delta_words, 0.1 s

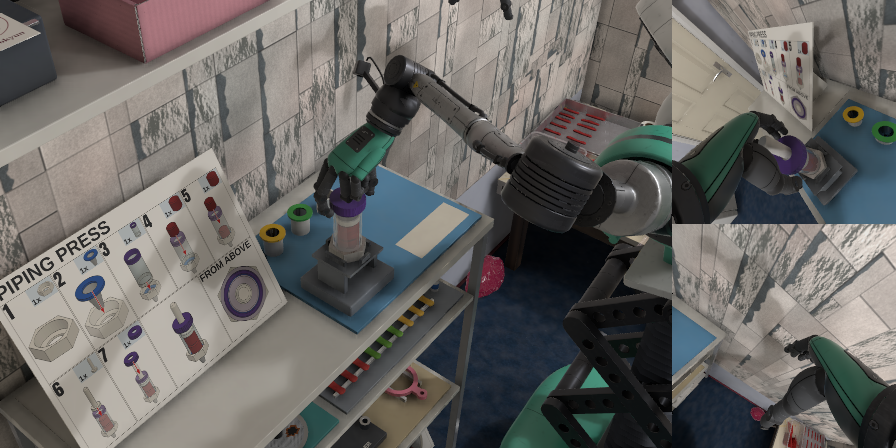R 273 727 1476, 0 100 0, -81 0 59, 96, tips 15 -12 123, 21 106 124, 4 106 125, -13 107 122, -28 104 102. L 15 848 1042, 1 100 1, 83 -1 56, 68, tips 15 -5 125, 24 -89 125, 6 -89 125, -10 -39 65, -22 -39 59. Camera 1051, 0 66 76, 100 1 0

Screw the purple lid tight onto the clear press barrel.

R right 0 L left 1 up 1 ccw 28i500501500m500500500r500499501l500501500
